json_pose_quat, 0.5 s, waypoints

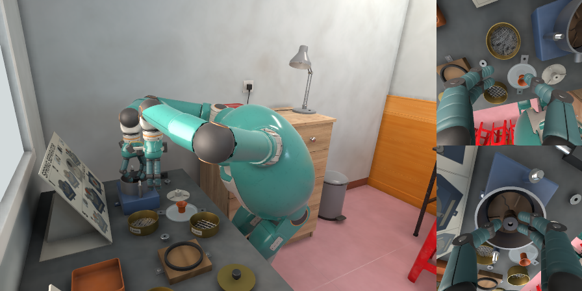R 500 -19 885, -1 0 -100, -82 -57 0, 26, tips 0 -22 145, 12 23 147, -12 21 146. L 437 158 943, -1 0 -100, -19 -98 0, 50, tips 0 34 145, 12 -33 146, -12 -33 147. Base. Camera 500 985 1348, -30 -90 -33, -95 31 2
{"right": {"position": [0.500, -0.019, 0.885], "rotation": [0.002, 0.887, -0.461, -0.002], "gripper": 0.026, "thumb": [0.000, -0.022, 0.145], "index": [0.012, 0.023, 0.147], "middle": [-0.012, 0.021, 0.146]}, "left": {"position": [0.437, 0.158, 0.943], "rotation": [0.001, -0.996, 0.094, 0.003], "gripper": 0.050, "thumb": [0.000, 0.034, 0.145], "index": [0.012, -0.033, 0.146], "middle": [-0.012, -0.033, 0.147]}, "base": [0.000, 0.000, 0.000]}

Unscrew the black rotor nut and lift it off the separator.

{"right": {"position": [0.500, -0.021, 0.885], "rotation": [0.000, 0.510, -0.860, -0.002], "gripper": 0.029, "thumb": [0.000, -0.023, 0.145], "middle": [-0.012, 0.022, 0.146]}, "left": {"position": [0.437, 0.158, 0.944], "index": [0.012, -0.034, 0.146]}}
